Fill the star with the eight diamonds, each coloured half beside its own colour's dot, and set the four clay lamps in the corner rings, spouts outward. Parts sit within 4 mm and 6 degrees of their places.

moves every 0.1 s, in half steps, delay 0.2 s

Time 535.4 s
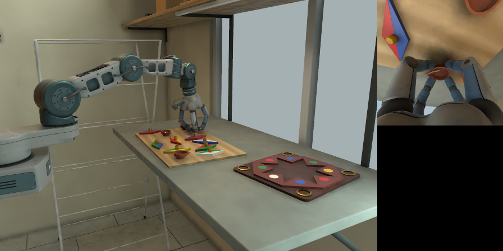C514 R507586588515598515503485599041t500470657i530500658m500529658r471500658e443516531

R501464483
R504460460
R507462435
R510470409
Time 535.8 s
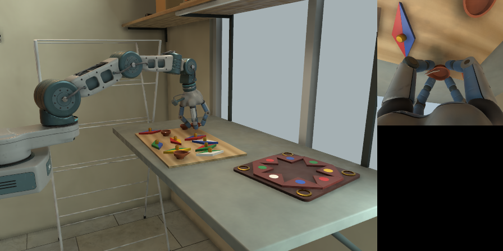C514 R507580586516598515502485599040t500470657i530500658m500529657r471500658e443513530

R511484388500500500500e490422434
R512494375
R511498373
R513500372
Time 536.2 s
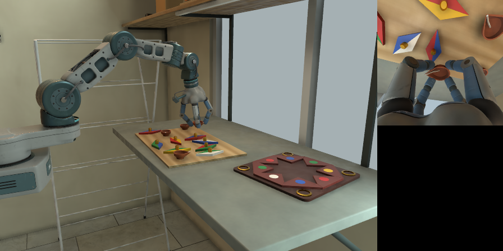C514 R509575566516598515503484599040t500470657i530500658m500529657r471500658e441497518

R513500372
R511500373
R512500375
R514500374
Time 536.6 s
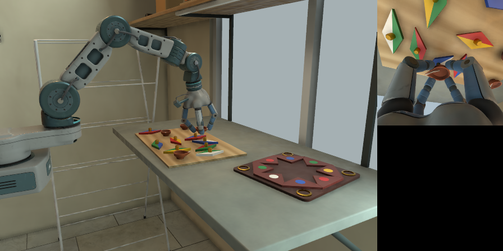C514 R511575540516598515502484599040t500470657i530500658m500529657r471500658e440487503

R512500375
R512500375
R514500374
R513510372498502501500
